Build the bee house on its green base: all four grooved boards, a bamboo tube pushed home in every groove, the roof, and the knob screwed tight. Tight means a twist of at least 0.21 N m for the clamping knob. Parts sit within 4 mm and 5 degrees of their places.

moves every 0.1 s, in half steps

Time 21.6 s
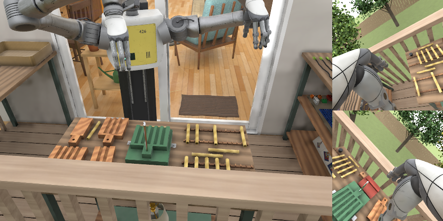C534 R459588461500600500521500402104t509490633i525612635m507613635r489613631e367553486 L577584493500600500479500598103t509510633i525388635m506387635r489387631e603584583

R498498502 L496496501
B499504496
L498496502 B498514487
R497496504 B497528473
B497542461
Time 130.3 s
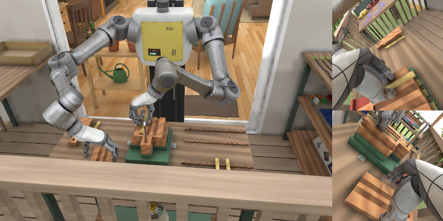C534 R429673431500600500600500500096t509495634i525607635m507607635r489607631e381615512 L471656461505600497600495495019t516467635i526431636m507432635r489456566e560644497

L500480502i500501500r500501504e492500499
L508472499t500502500i500498500m500498500r500501503
L522478495i500498500
L545490489500502502500
L574500479
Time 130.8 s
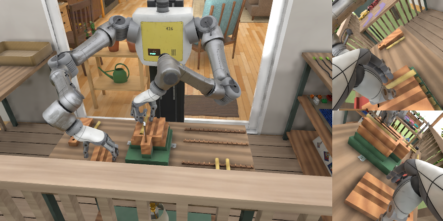C534 R429673431500600500600500500096t509495634i525607635m507607635r489607631e381615512 L475652459504600497600496495022t515469635i526430636m507430635r489457571e562642497

L595502471
L605504469502502502500
L603506466
R500496504 L592510459
L581516450500502500500
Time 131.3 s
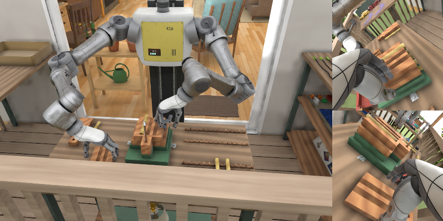C534 R429673432500600500600500500096t509495634i525607635m507607635r489607631e381615512 L499654450502600497600497493023t515469635i526430636m507430635r489457571e578642501

L578528442502502500500
L579534436502502502500
L581536434
L581536436500502500500
L583534436500502500500
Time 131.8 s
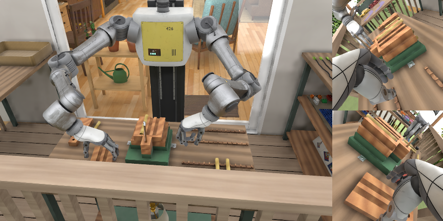C534 R429673432500600500600500500096t509495634i525607635m507607635r489607631e381615512 L520664433501600499600499491023t515469635i526430636m507430635r489457571e583638501

L581534436
L581534434500502500500
L574532441
L559524453498500500500
L541514469498500500500
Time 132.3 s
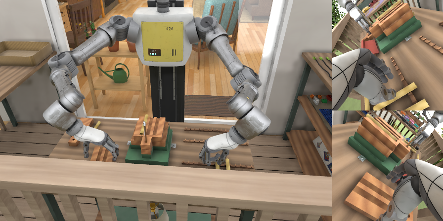C534 R429673431500600500600500500096t509495634i525607635m507607635r489607631e381615512 L539673418499600501599501490023t515469635i526430636m507430635r489457571e580630496

L518504486
hold
hold
hold
hold
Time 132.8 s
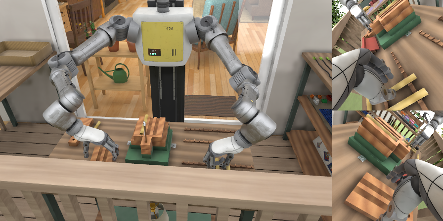C534 R429673432500600500600500500096t509495634i525607635m507607635r489607631e380615512 L542674415500600500599500490023t515469635i526430636m507430635r489457571e578628495

hold
L498496504
L499496506
hold
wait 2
L498508504
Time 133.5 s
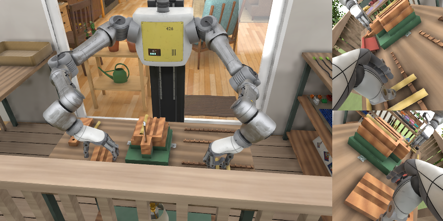C534 R429673432500600500600500500096t509495634i525607635m507607635r489607631e381615512 L542674416500600500599500490023t515469635i526430636m507430635r489457571e578629495

L498522504t501496500i500502500m500502500
L498528504t501493500i500506500m500505500
L500524504
L498514504t501494500i500506500m500505500
L498506504t500499500i500506500m500505500
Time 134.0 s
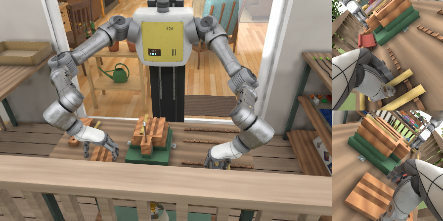C534 R429673432500600500600500500096t509495634i525607635m507607635r489607631e380615512 L542680416500600500599500490011t516463635i526436636m507435635r489457571e577631496

Li500506500m500505500
Lt501495498i499502499m499501499
Lt501489497i499503498m499501498r500500499
Lt502485496i499504498m499503498r500500497
L500492504t502485496i499506498m500505498
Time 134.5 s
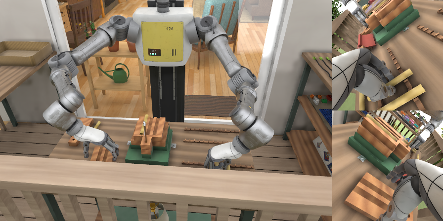C534 R429673432500600500600500500096t509495634i525607635m507607635r489607631e381615512 L542681416500600500599500490009t516462635i526437636m506436635r489456569e577631496

L498478504t501486496r500500497
L495464509t501487496i498507498r500500497
L473458525t501488496r500500497
L447460545t501488496r500500497
L428458557500500502500t501488496r500499497
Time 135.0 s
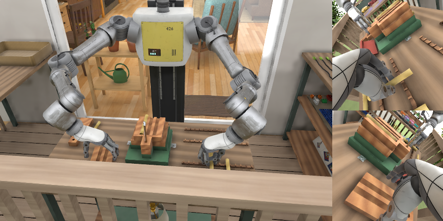C534 R429673432500600500600500500096t509495634i525607635m507607635r489607631e380615512 L534673421500600500599500490009t517461635i526436636m507436635r489456565e580633498

L421456562502500504500t501488496i499508497r500499497
L417456564t501488496r500499497
L415456564502500504500t501488496r500499498
L417456564502500504500t501487496i499506498r500499498
L417456564503500506500t501487496r500499499
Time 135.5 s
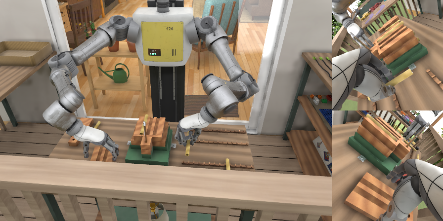C534 R429673432500600500600500500096t509495634i525607635m507607635r489607631e381615512 L513662437498600501599502490009t516462635i526437636m507436635r489455561e581640501

L417460564t501487496r500499499
L415464564502500504500t501487496
L415468564502500504500t501487496
L413472567502498504500t501487496i498507498
L415476566502498504500t500487496
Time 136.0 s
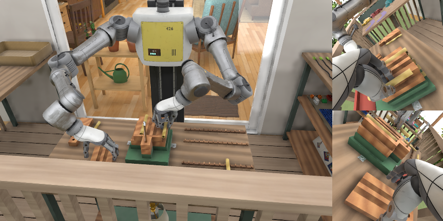C534 R429673432500600500600500500096t509495634i525607635m507607635r489607631e381615512 L491654454495600502599505491009t516462635i526437636m507436635r489454560e574644501

L417480564502500504500t500487496
L432486554t500487496
L450490540t500487496
L475494523500500502500t500487496
Lt500487496
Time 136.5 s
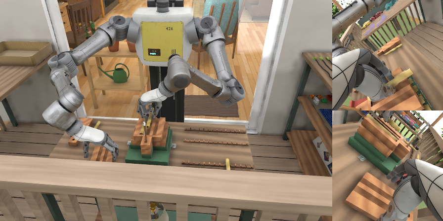C534 R429673432500600500600500500096t509495634i525607635m507607635r489607631e381615512 L477652464494600503599506491009t516462635i526437636m507436635r489454560e567646500

Lt500487496
L502496502500500502500t500487496
L502498500t500487496
L502508496t500487496
L501516490t500491497i499505498m500504498
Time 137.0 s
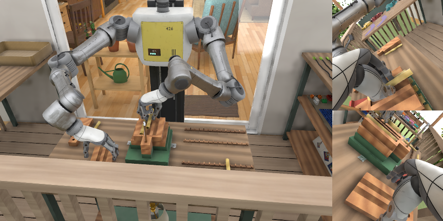C534 R429673432500600500600500500096t509495634i525607635m507607635r489607631e381615512 L477653463493600503599507491009t516462635i526437636m507436635r489454560e567647500

L500516486500498498500t500497499i500502499m500501499
L502510486t500501500i500499500m500499500
L501502492
L502498496i500499500m500499500
Lt500501500i500499500m500499500
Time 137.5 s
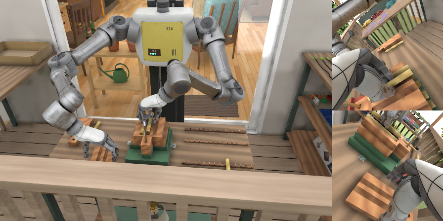C534 R429673432500600500600500500096t509495634i525607635m507607635r489607631e381615512 L477656460494600503599506492012t516464635i526435636m507435635r489454560e566647500

L502494502t500503500i500497500m500497500
Lt499504500i500496500m500496500
Lm500497500r500501503
Lt500501500i500499500m500499500r500501506
Lm500501500r500501506
